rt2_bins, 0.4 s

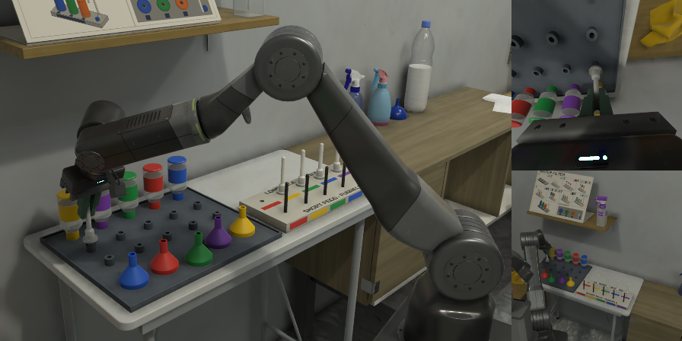R 743 222 100, 41 -8 -91, 18 98 0, 9. Base. Camera -124 902 641, 51 -76 -39, -82 -57 2

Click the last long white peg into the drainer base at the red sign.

0 109 86 148 128 128 128 255 128 128 128
